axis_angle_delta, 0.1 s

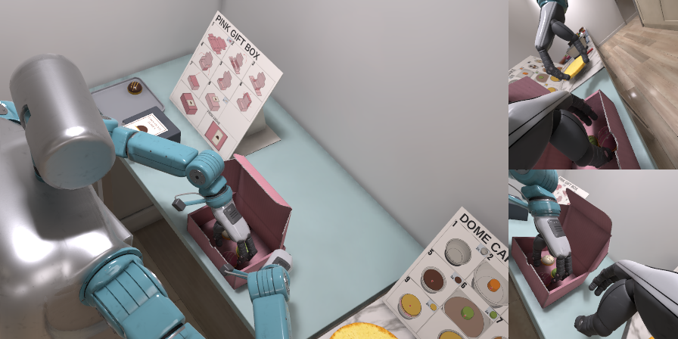R 411 -244 117, 3 22 -97, 97 24 8, 50, tips 15 14 124, 21 79 125, 4 79 125. L 436 -108 47, 0 -2 -100, -16 99 -2, 53, tips 15 -13 124, 22 -80 125, 4 -80 125. Base. Camera -227 -692 1319, 51 43 -74, 73 -67 11

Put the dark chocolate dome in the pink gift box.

right position: 0.0 0.0 0.0; gripper: 5.0; thumb: 0.0 0.0 0.0; index: 0.0 0.0 0.0; middle: 0.0 0.0 0.0
left position: -0.1 0.7 4.2; rotation: 0.04 0.10 0.99 0.8; thumb: 0.0 0.1 0.0; index: 0.0 0.0 0.0; middle: 0.0 -0.1 0.0
base: 0.0 0.0 0.0
